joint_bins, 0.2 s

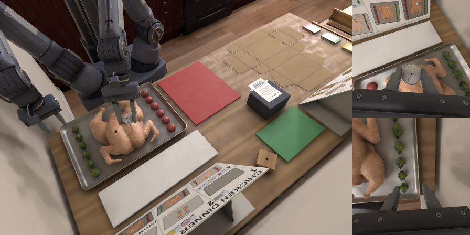R joints -17 -8 -29 119 -26 65 -1, 301 -337 138, 0 0 -100, 0 -100 0, 47. L joints -77 41 -44 99 8 29 7, 461 -117 173, 51 -26 -82, -46 -89 0, 38. Torso joints 492. Base. Camera 904 -173 742, -50 28 -82, 56 82 -7

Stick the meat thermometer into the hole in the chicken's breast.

128 128 128 128 128 128 128 108 108 134 127 129 127 129 144 66 128 128 128 128
